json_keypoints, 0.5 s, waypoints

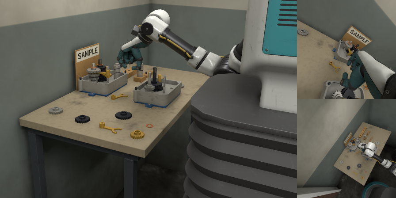R 531 -382 916, 1 3 -100, 98 -21 1, 14, tips 17 27 106, 17 68 108, 6 43 74, -10 40 66, -21 39 59. Base. Camera 3 692 1261, 36 -86 -36, -92 -40 4
{"arm": {"points": [529.6, -384.9, 1036.0, 514.8, -378.1, 916.0, 547.9, -385.3, 916.2], "thumb": [17.4, 26.7, 106.1], "index": [17.4, 67.7, 107.8], "middle": [6.4, 43.5, 73.9], "ring": [-9.6, 40.4, 65.7], "little": [-21.5, 38.8, 59.5]}, "base": [0.0, 0.0, 0.000]}

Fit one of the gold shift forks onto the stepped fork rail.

{"arm": {"points": [550.0, -366.3, 997.4, 539.7, -353.4, 877.3, 563.9, -377.3, 877.5], "thumb": [17.4, 26.5, 106.2], "index": [17.4, 67.7, 107.7], "middle": [6.4, 43.5, 74.0], "ring": [-9.6, 40.3, 65.7], "little": [-21.3, 38.8, 59.5]}, "base": [-0.1, -0.1, 0.000]}
